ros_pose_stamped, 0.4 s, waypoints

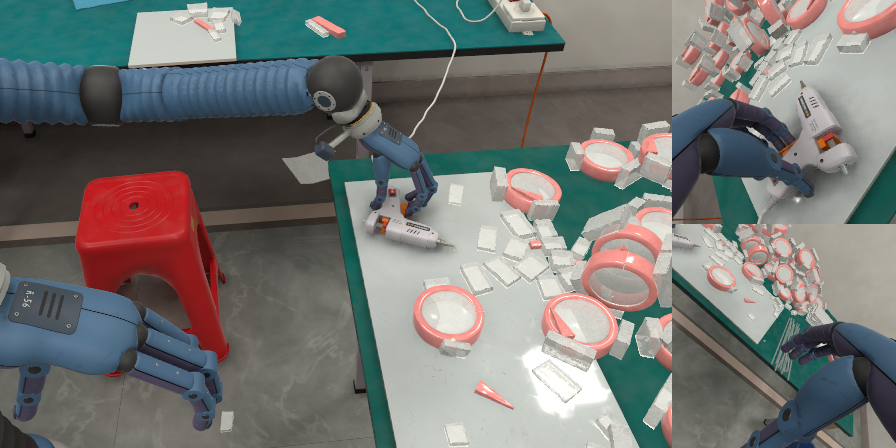R 634 -295 294, 0 0 -100, 100 0 0, 116, tips 15 -27 139, 23 111 142, 6 111 142, -11 111 137. L 967 208 30, 1 0 -100, -95 31 0, 45, tips 14 -16 146, 23 -74 142, 6 -78 142, -10 -71 137. Camera 777 -581 742, 9 72 -69, 99 -12 1
right_pose: {position: {x: 0.6345, y: -0.2955, z: 0.2941}, orientation: {x: -0.707, y: -0.707, z: 0.000, w: 0.001}}
right_gripper: {position: 0.1162}
right_thumb: {thumb_x: 0.0150, thumb_y: -0.0270, thumb_z: 0.1387}
right_index: {index_x: 0.0230, index_y: 0.1107, index_z: 0.1422}
right_middle: {middle_x: 0.0061, middle_y: 0.1109, middle_z: 0.1421}
right_ring: {ring_x: -0.0106, ring_y: 0.1115, ring_z: 0.1375}
left_pose: {position: {x: 0.9666, y: 0.2077, z: 0.0299}, orientation: {x: -0.588, y: 0.809, z: -0.001, w: 0.003}}
left_gripper: {position: 0.0451}
left_thumb: {thumb_x: 0.0137, thumb_y: -0.0162, thumb_z: 0.1457}
left_index: {index_x: 0.0233, index_y: -0.0744, index_z: 0.1424}
left_middle: {middle_x: 0.0061, middle_y: -0.0783, middle_z: 0.1416}
left_ring: {ring_x: -0.0103, ring_y: -0.0714, ring_z: 0.1374}

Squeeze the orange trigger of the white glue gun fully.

right_pose: {position: {x: 0.6345, y: -0.2956, z: 0.2941}, orientation: {x: -0.707, y: -0.707, z: 0.000, w: 0.001}}
left_pose: {position: {x: 0.9664, y: 0.2078, z: 0.0293}, orientation: {x: -0.588, y: 0.809, z: 0.002, w: 0.002}}
left_gripper: {position: 0.0337}
left_thumb: {thumb_x: 0.0138, thumb_y: -0.0150, thumb_z: 0.1456}
left_index: {index_x: 0.0232, index_y: -0.0755, index_z: 0.1424}
left_middle: {middle_x: 0.0061, middle_y: -0.0794, middle_z: 0.1416}
left_ring: {ring_x: -0.0103, ring_y: -0.0713, ring_z: 0.1374}
